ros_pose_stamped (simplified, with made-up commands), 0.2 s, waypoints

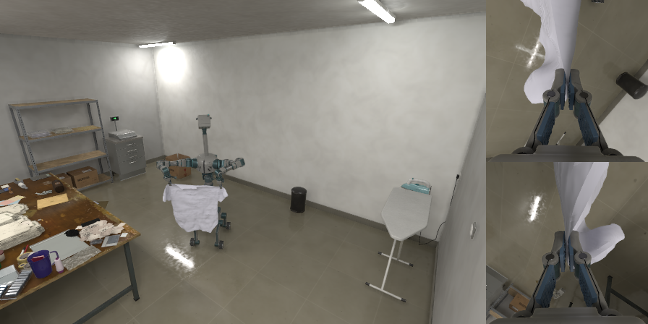R 437 -315 987, -37 1 -93, 93 0 -37, 2. L 438 275 997, -37 0 -93, -93 0 37, 2. Base. Camera 2883 928 2205, -93 -15 -34, -16 99 0
right_pose: {position: {x: 0.4373, y: -0.3151, z: 0.9868}, orientation: {x: -0.695, y: -0.694, z: 0.130, w: 0.136}}
right_gripper: {position: 0.0022}
left_pose: {position: {x: 0.4382, y: 0.2754, z: 0.9971}, orientation: {x: 0.694, y: -0.695, z: -0.133, w: 0.131}}
left_gripper: {position: 0.0022}
base: {forward: 0.0000, left: 0.0000, turn_left: 0.000}

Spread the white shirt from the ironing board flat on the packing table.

right_pose: {position: {x: 0.4380, y: -0.3143, z: 0.9873}, orientation: {x: -0.694, y: -0.694, z: 0.133, w: 0.134}}
right_gripper: {position: 0.0023}
left_pose: {position: {x: 0.4390, y: 0.2783, z: 0.9964}, orientation: {x: 0.694, y: -0.695, z: -0.132, w: 0.131}}
left_gripper: {position: 0.0025}
base: {forward: -0.0024, left: -0.0054, turn_left: -0.005}
